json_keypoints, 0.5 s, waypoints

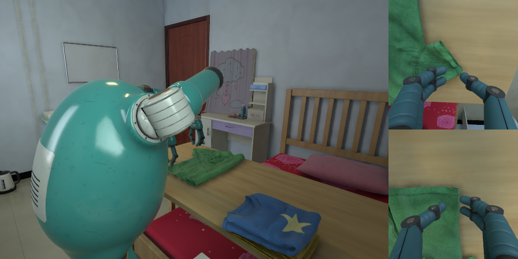R 316 144 862, 0 0 -100, -4 100 0, 25, tips 0 -22 145, 12 20 147, -12 20 147. L 592 242 877, 0 0 -100, -3 100 0, 24, tips 0 21 145, 12 -20 147, -12 -21 147. Base. Camera -276 -666 1273, 66 71 -24, 73 -68 1
{"right": {"points": [315.9, 143.9, 982.0, 316.8, 121.6, 862.0, 315.1, 166.2, 862.0], "thumb": [0.0, -21.5, 145.3], "index": [11.5, 20.3, 146.7], "middle": [-11.5, 20.1, 146.5]}, "left": {"points": [592.8, 241.5, 996.8, 591.7, 264.1, 876.9, 593.0, 219.7, 876.7], "thumb": [0.0, 21.1, 145.4], "index": [11.5, -20.0, 146.8], "middle": [-11.5, -20.7, 146.9]}, "base": [0.0, 0.0, 0.000]}

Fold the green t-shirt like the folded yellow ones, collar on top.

{"right": {"points": [317.0, 142.7, 959.5, 316.7, 120.9, 839.4, 315.4, 165.3, 839.5], "thumb": [0.0, -21.7, 144.9], "index": [11.5, 20.5, 146.1], "middle": [-11.5, 20.0, 146.3]}, "left": {"points": [592.7, 246.1, 957.7, 592.9, 269.4, 837.9, 594.3, 225.2, 837.5], "thumb": [0.0, 21.0, 145.4], "index": [11.5, -20.4, 147.1], "middle": [-11.5, -20.8, 146.8]}, "base": [-0.1, 0.0, 0.000]}
